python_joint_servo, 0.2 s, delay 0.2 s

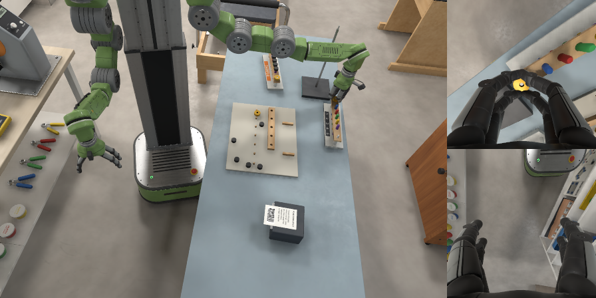R joints 11 -31 73 71 118 151 16, 422 -262 63, 0 0 -100, 0 100 0, 126, tips 18 -74 147, 18 74 147, -18 74 147, -18 -74 147. L joints 76 54 20 17 144 111 -166, 231 797 78, 0 0 -100, 59 -81 0, 0, tips 20 1 144, 18 -5 146, -18 -4 145, -18 6 145. Torso joints 682. Base. Camera 1169 34 1143, -56 15 -82, 19 98 5
right.servo_j([0.196, -0.533, 1.274, 1.245, 2.056, 2.629, 0.288])
right.gripper.move(0.126)
right.move_thumb(0.018, -0.074, 0.147)
right.move_index(0.018, 0.074, 0.147)
right.move_middle(-0.018, 0.074, 0.147)
right.move_ring(-0.018, -0.074, 0.147)
left.servo_j([1.323, 0.949, 0.347, 0.304, 2.506, 1.945, -2.901])
left.gripper.move(0.000)
left.move_thumb(0.020, 0.001, 0.144)
left.move_index(0.018, -0.005, 0.146)
left.move_middle(-0.018, -0.004, 0.145)
left.move_ring(-0.018, 0.006, 0.145)
torso.move(0.682)
base.move(0.000, 0.000, 0.000)

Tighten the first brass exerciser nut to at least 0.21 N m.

right.servo_j([0.198, -0.531, 1.272, 1.245, 2.058, 2.628, 0.287])
left.servo_j([1.323, 0.941, 0.364, 0.305, 2.501, 1.961, -2.902])
left.move_thumb(0.019, 0.014, 0.145)
left.move_index(0.018, -0.012, 0.146)
left.move_middle(-0.018, -0.013, 0.145)
left.move_ring(-0.018, 0.013, 0.146)
